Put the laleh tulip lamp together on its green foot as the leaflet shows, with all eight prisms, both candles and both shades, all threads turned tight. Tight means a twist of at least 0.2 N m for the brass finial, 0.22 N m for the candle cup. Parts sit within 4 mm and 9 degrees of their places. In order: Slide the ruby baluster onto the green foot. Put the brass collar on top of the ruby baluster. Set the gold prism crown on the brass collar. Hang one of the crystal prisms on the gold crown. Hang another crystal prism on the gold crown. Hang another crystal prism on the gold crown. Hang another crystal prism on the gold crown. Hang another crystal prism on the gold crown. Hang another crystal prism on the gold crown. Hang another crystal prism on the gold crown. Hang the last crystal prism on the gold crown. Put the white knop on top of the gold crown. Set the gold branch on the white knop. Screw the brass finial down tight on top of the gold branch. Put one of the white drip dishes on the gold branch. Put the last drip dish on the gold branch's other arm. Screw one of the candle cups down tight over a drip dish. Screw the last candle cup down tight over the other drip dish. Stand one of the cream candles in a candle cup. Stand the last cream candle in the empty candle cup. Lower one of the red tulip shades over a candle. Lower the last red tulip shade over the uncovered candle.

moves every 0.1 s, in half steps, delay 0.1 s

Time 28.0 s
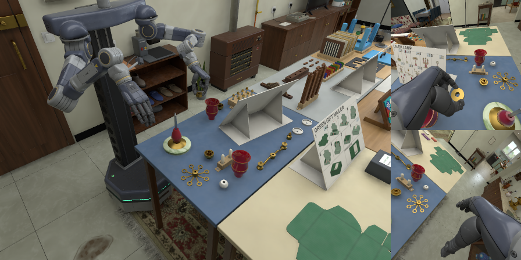C539 R449640454500600499575500434096t515488623i521606624m504606625r487607622l472604602e372637469 L504662532485589457405500533016t515476624i515434625m506455563r490458556l478458551e509632636

L427502419498508501500e509492413
L425502420500508500500e504490406
L425506422500510500500e498490407
L431512428500508500500e491492412
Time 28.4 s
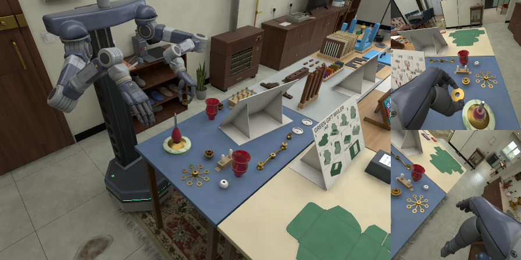C539 R449640453500600499575500434096t515488623i521606624m504606625r487607622l472604602e372637469 L486662515483589458408500538016t515476624i515434625m506455563r490458556l478458551e511632614

L453522449500506500500
L475528469
L492522486
L500510496500502500500
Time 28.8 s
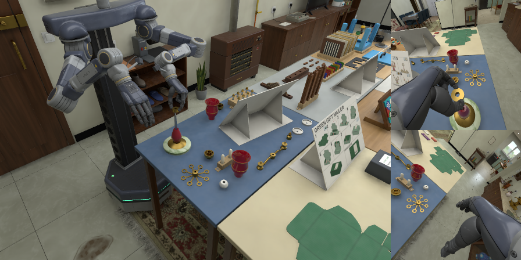C539 R449640453500600499575500434096t515488623i521606624m504606625r487607622l472604602e372637469 L477667506481589459409500542016t515476624i515434625m506455563r490458556l478458551e509633601

hold
hold
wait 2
L500504496
L499504494
